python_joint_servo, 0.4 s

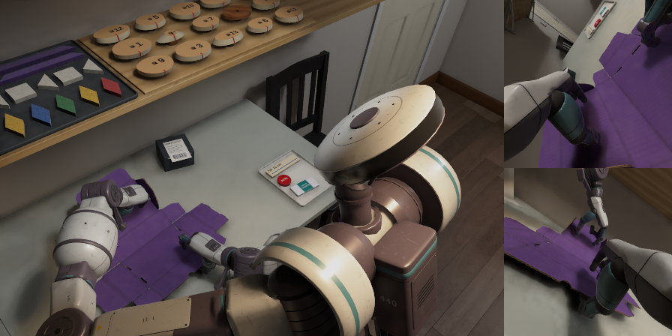R joints 36 22 -66 124 -38 -83 66, 522 73 827, 47 1 -88, 88 2 47, 35, tips 23 20 140, 23 96 141, 9 55 93. L joints 82 47 -72 95 86 -48 -56, 760 128 886, 34 0 -94, -4 100 -1, 50, tips 22 -10 153, 21 -106 154, 9 -54 93. Torso joints 491. Base. Camera -151 662 2087, 45 -56 -69, -73 -67 7
right.servo_j([0.622, 0.384, -1.151, 2.170, -0.657, -1.441, 1.144])
right.gripper.move(0.035)
right.move_thumb(0.023, 0.020, 0.140)
right.move_index(0.023, 0.096, 0.141)
right.move_middle(0.009, 0.055, 0.093)
left.servo_j([1.424, 0.814, -1.253, 1.659, 1.502, -0.841, -0.969])
left.gripper.move(0.050)
left.move_thumb(0.022, -0.010, 0.153)
left.move_index(0.021, -0.106, 0.154)
left.move_middle(0.009, -0.054, 0.093)
torso.move(0.491)
base.move(0.000, 0.000, 0.000)

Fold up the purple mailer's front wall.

right.servo_j([0.625, 0.385, -1.147, 2.166, -0.651, -1.433, 1.146])
right.gripper.move(0.036)
right.move_thumb(0.023, 0.019, 0.139)
right.move_index(0.023, 0.097, 0.141)
left.servo_j([1.363, 0.953, -1.246, 1.828, 1.436, -0.846, -0.534])
left.move_thumb(0.021, -0.010, 0.153)
base.move(0.000, 0.000, -0.001)
